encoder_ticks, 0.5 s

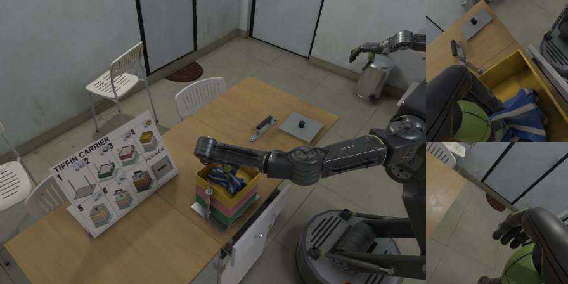R joints 81 96 -75 131 61 -56 45, 422 -371 267, 21 -2 -98, 98 0 21, 55, tips 15 12 124, 21 81 126, 4 82 125, -13 82 121, -28 84 110. L joints 88 66 -99 45 131 -98 -107, 430 516 168, -7 -1 -100, -4 100 0, 1, tips 14 -33 125, 19 -49 125, 4 -49 126, -12 -47 122, -28 -49 109. Torso joints 399. Base. Camera -43 1105 1058, 50 -52 -69, -71 -71 1
2964,3137,1198,3539,2746,1415,2559,55,15,12,124,21,81,126,4,82,125,-13,82,121,-28,84,110,3052,2794,925,2561,3537,937,830,1,14,-33,125,19,-49,125,4,-49,126,-12,-47,122,-28,-49,109,399,0,0,2048

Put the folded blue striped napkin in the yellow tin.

2964,3137,1198,3539,2746,1415,2559,55,15,12,124,21,81,126,4,81,125,-13,82,121,-28,84,110,3015,2774,930,2508,3544,939,787,0,17,-55,117,20,-36,120,4,-43,123,-13,-47,122,-27,-50,109,399,0,0,2048
